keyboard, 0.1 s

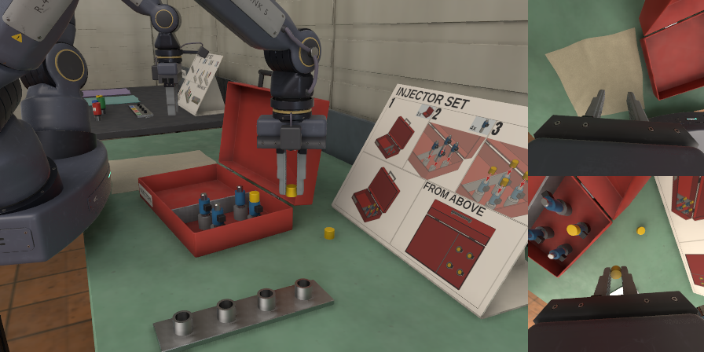R 44 258 686, 0 100 0, 99 0 -11, 18. L -243 200 1125, -1 100 0, 7 0 -100, 40. Base. Camera 382, 0 33 94, 100 1 0

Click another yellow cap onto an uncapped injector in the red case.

R> a13 r1 w19 x9
